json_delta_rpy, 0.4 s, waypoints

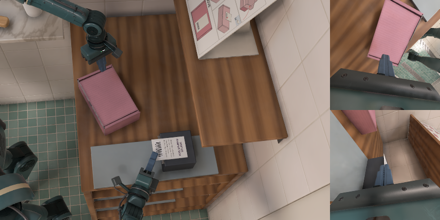R 509 -259 852, 83 55 -9, 7 5 100, 0. L 534 91 914, -3 -19 -98, -100 -3 3, 0. Base. Camera 176 -526 2156, 32 27 -91, 80 -59 11

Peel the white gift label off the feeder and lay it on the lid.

{"right": {"position": {"x": 0.0, "y": 0.0, "z": 14.9}, "rotation": {"roll": -0.1, "pitch": 0.0, "yaw": 0.0}, "grip": 0.01}, "left": {"grip": 0.01}, "base": {"forward": -0.1, "left": 0.1, "turn_left": 0.0}}
